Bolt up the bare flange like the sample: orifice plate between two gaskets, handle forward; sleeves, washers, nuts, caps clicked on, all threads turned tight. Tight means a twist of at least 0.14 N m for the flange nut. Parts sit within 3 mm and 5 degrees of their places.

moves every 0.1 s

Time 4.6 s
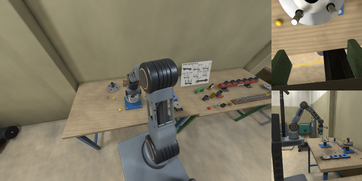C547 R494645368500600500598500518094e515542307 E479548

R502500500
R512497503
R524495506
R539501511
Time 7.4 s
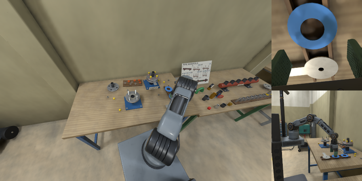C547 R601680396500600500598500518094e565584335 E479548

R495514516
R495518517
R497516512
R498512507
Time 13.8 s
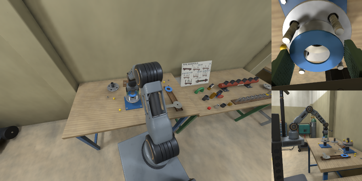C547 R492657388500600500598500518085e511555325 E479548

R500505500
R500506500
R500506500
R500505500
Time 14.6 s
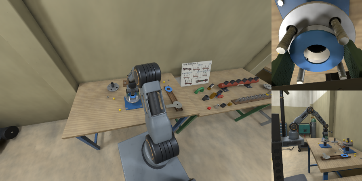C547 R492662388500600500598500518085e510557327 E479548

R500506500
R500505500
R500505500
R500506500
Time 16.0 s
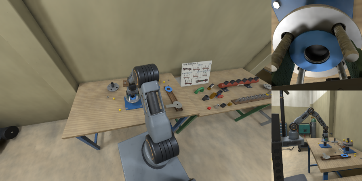C547 R491668388500600500598500518085e510560329 E479548

hold
hold
hold
R501498500
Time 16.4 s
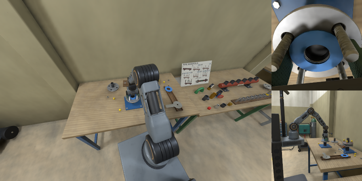C547 R491668388500600500598500518092e510560329 E479548

R500486500500503500500
R501471500500507500500
R506455499500514500500
R516449498499521500500
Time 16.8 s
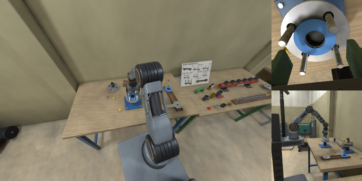C547 R493654387500600500600500503092e512555324 E479548

R535461495499524500500
R552480493500525500500
R560500492500525499500
R562514491500525499500
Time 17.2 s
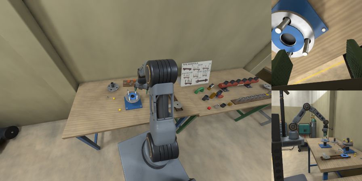C547 R515648384500600500594500467092e521547317 E479548

R561522491499525500500
R560525491499525500500
R560526491500525499500
R560525491500525499500
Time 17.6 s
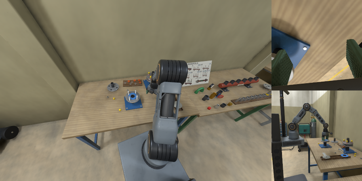C547 R537657381500600500579500439092e531549320 E479548

R560525491500525499500
R560526491500525499500
R560526491500525499500
R560525492500525500500
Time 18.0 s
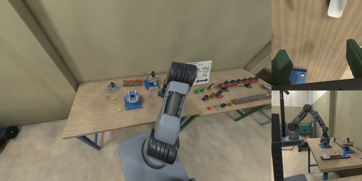C547 R565668376500600500547500412092e544555324 E479548

R557524492500524500500
R552522492500521499500
R539517494500516499500
R526512497500511499500
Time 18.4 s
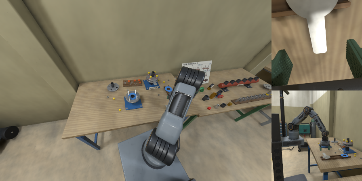C547 R585676373499600500521500402092e557562326 E479548

R515507499500506499500
R508503499500503499500
R503501500
hold
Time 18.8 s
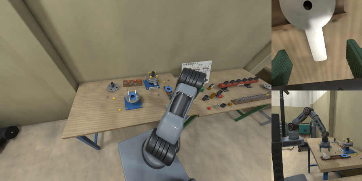C547 R588678373500600500516499401092e559564326 E479548

hold
R500500500
R500502500500500500460
R500511500500500500460
R500521500501500500460
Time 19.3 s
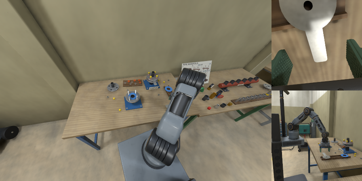C547 R588680373500600499517499401090e560565327 E479548

R500523501501500500460
R500520501500500500467
R500514500
R500508500
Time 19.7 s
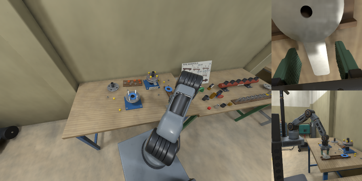C547 R588688373500600500517500401054e562571330 E479548

R500503500
R500501500
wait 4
R500500500500500500460
R500500500500500500460
R500500500500500500460
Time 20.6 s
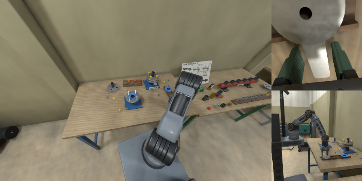C547 R588689373500600500517500401048e562572330 E479548

hold
R500500500500500500460
R500500500500500500462
hold
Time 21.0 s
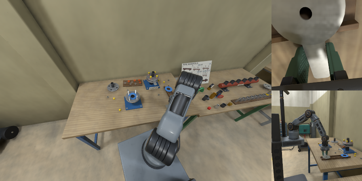C547 R588689374500600500517500401032e562572330 E479548

hold
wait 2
R498488500500499500500
R493477500500496500500
R476472500500488500500
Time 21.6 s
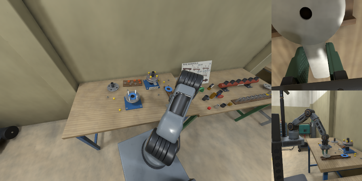C547 R587685373500600500519500402032e560568329 E479548

R458474499500480500500
R448474499500476500500
R445474499500474500500
R445474499500473500500
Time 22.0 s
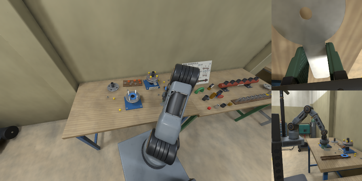C547 R567674373500600500550500413032e548557325 E479548

R444474499500474500500
R444474499500474501500
R445474499500473501500
R445474499500473500500
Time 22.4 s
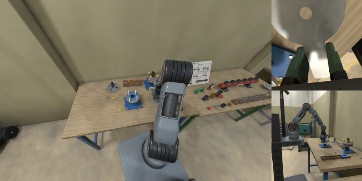C547 R543663373500600500579500439032e535549319 E479548

R444474499500474500500
R444475499500474501500
R444475499500473501500
R443477499500473500500
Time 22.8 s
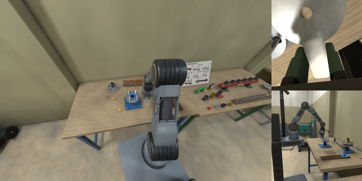C547 R523654372500600500595500468032e524544312 E479548

R443481499500474500500
R447493499500476501500
R455504500500479501500
R471512500500484500500
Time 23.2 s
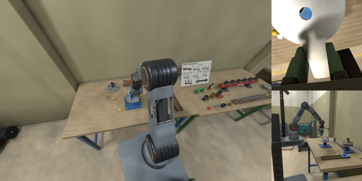C547 R500648372500600500600500505032e516544311 E479548

R486514501500490500500
R496511500500495501500
R499506501
R500503500
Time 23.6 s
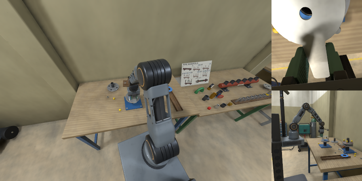C547 R494653372500600499598500518032e514546313 E479548

hold
hold
hold
R500500500501500500500
R500503500
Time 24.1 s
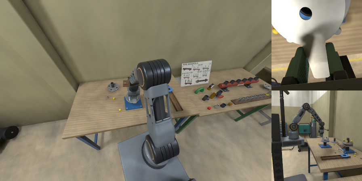C547 R494654372500600500598500518032e514546314 E479548

R500505500
R501505501
R501505501
R500505500
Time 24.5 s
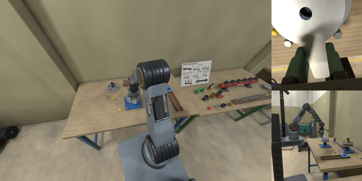C547 R495656372500600500598500518032e513547315 E479548

R500505500
R500505500
R500505500
R500505500
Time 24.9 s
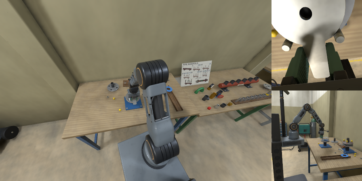C547 R495659372500600500598500518032e513548316 E479548

R500505500
R500506500
R500506500
R500505500
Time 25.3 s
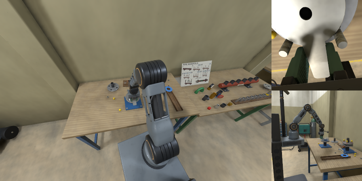C547 R495662372500600500598500518032e512549318 E479548

R500504500
R500505500
R500505500
R500505500
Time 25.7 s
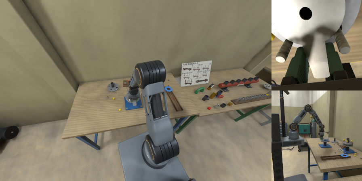C547 R494664372500600500598500518032e512550319 E479548

R500505500
R500505500
R500505500
R501505500
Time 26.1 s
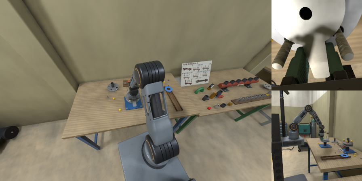C547 R494667372500600500598500518032e511552321 E479548

R501506500
R500504500
hold
R500499500
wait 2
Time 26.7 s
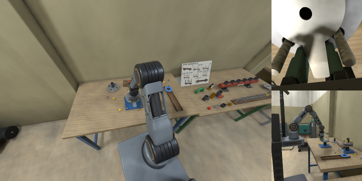C547 R495668372500600500598500518032e511552322 E479548

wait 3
R500500500500500500540
R500500500500500500540
R500500500500500500540
R500500500500500500540
R500500500500500500540
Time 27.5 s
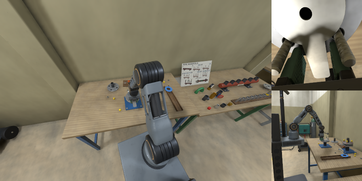C547 R495668372500600500598500518047e511553322 E479548

R500500500500500500540
R500500500500500500538
hold
hold
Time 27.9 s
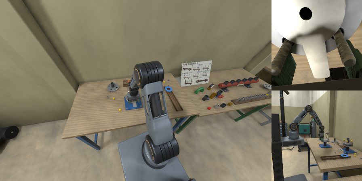C547 R495668372500600500598500518083e511553322 E479548

hold
hold
hold
R500497500
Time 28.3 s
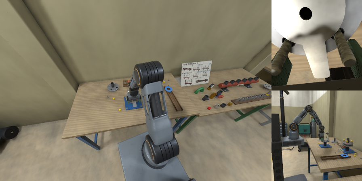C547 R495668372500600500598500518094e511553322 E479548

R500488500
R500477500
R500466499
R500459500
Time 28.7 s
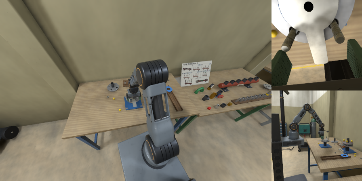C547 R495657372500600500598500518094e513548317 E479548

R500457500
R500459500
R499466501
R499476501
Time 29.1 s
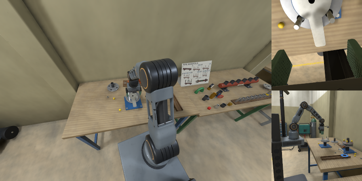C547 R494641372500600500598500518094e515542307 E479548

R500488500
hold
hold
hold
B501500495
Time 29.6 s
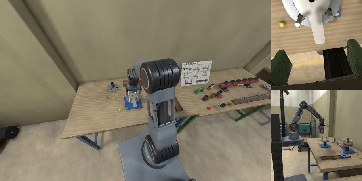C547 R495639372500600500598500518094e516541306 E479548

B504500482
B508500465
R501500502 B512499449
B515499438
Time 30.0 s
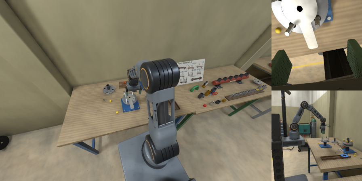C547 R495639372500600500598500518094e516541306 E479548

B517499431
B517499429
R501500500 B517499429
B516499434
